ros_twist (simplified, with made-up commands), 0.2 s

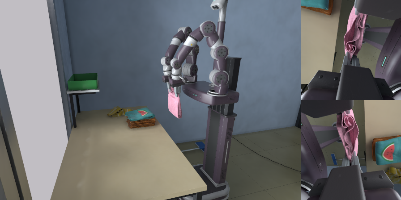R 281 -66 289, -16 10 -98, 99 0 -16, 9. L 285 58 289, -15 -11 -98, -99 -1 15, 7. Base. Camera 840 1177 639, -29 -91 -30, -95 30 0

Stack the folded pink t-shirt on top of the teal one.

right_twist: {linear: {x: 0.002, y: -0.001, z: -0.001}, angular: {x: 0.00, y: 0.00, z: 0.00}}
right_gripper: {position: 0.004}
left_twist: {linear: {x: 0.002, y: -0.001, z: 0.000}, angular: {x: 0.00, y: 0.00, z: 0.00}}
left_gripper: {position: 0.007}
cmd_vel: {linear: {x: 0.180, y: -0.238}, angular: {z: 0.04}}
